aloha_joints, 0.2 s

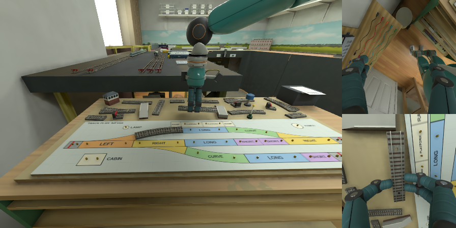R joints 69 86 -77 104 91 -67 -96, 415 -397 45, -2 1 -100, -64 76 2, 20, tips 0 -21 130, 12 17 131, -12 17 131. L joints 99 116 -60 127 122 -102 124, 272 377 342, 0 0 -100, -9 -100 0, 126, tips 0 75 145, 12 -74 147, -12 -74 147. Torso joints 473. Base. Head -43 30. Camera 174 -62 254, 64 -59 -49, -68 -73 0
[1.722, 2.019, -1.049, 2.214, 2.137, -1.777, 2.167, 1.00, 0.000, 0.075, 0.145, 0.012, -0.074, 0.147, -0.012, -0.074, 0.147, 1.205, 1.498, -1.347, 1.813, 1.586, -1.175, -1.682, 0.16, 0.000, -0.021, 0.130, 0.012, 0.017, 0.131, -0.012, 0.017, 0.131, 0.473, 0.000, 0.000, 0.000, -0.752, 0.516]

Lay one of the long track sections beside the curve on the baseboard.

[1.722, 2.019, -1.049, 2.214, 2.136, -1.776, 2.167, 1.00, 0.000, 0.075, 0.145, 0.012, -0.074, 0.147, -0.012, -0.074, 0.147, 1.194, 1.531, -1.346, 1.909, 1.559, -1.167, -1.674, 0.05, 0.000, -0.010, 0.125, 0.012, 0.008, 0.127, -0.012, 0.008, 0.127, 0.473, 0.000, 0.000, 0.000, -0.749, 0.515]
